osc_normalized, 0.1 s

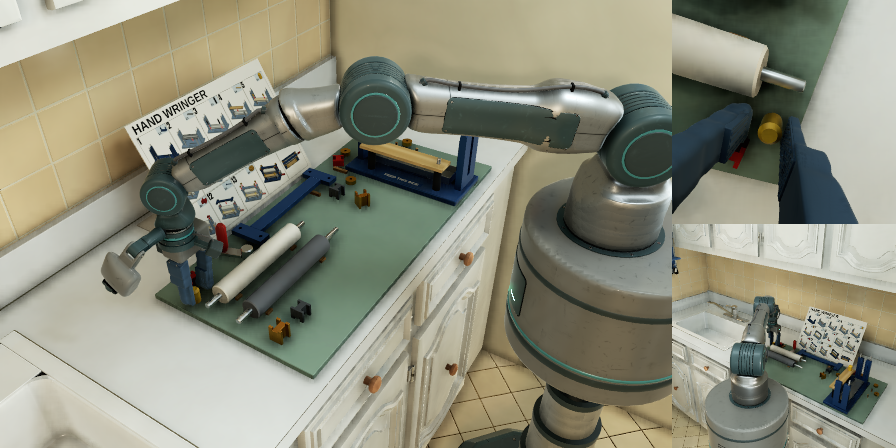R 767 142 35, 1 0 -100, 34 94 0, 32. Base. Camera 290 936 852, 18 -78 -60, -98 -22 -2

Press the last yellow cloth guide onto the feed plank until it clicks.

[0.001, 0.001, -0.002, 0.000, 0.000, 0.000, 0.29, 0.000, 0.000, 0.000]
